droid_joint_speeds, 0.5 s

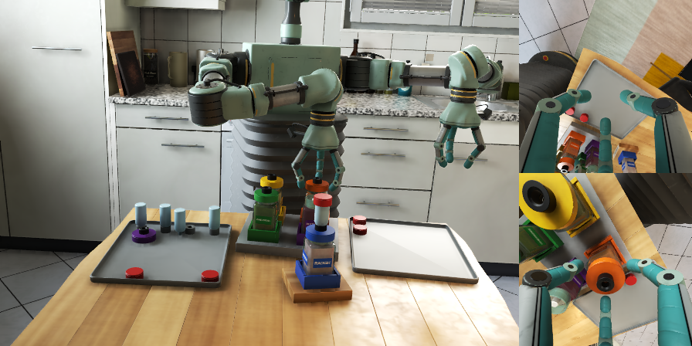R joints 81 14 -81 111 -138 123 133, 385 0 141, 0 0 -100, -17 99 0, 72, tips 0 -44 147, 38 21 147, -38 22 146. L joints 92 59 -82 107 -129 124 50, 442 334 209, 0 0 -100, 71 71 0, 49, tips 0 33 147, 28 -16 147, -28 -16 146. Torso joints 326. Base. Camera 1587 -380 525, -94 18 -28, 18 98 4

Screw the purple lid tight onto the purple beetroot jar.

[0.31, 0.25, 0.12, 0.11, 0.31, 0.11, -0.58, 0.49, 0.000, 0.000, 0.000, 0.000, 0.000, 0.000, 0.000, 0.000, 0.000, 0.01, 0.00, 0.00, 0.00, 0.00, 0.01, 0.00, 0.66, 0.000, 0.000, 0.000, 0.000, 0.000, 0.000, 0.000, 0.000, 0.000, -0.002, 0.000, 0.000, 0.000]
